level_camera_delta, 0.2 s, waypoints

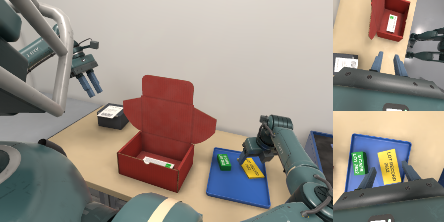R 313 517 677, -5 90 43, 99 0 12, 72. L -240 303 764, 46 87 -18, -38 1 -92, 31. Base. Camera 561, 1 44 90, 100 -2 0

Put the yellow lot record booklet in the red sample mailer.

R499518509500500500500 L500500500 B500500500
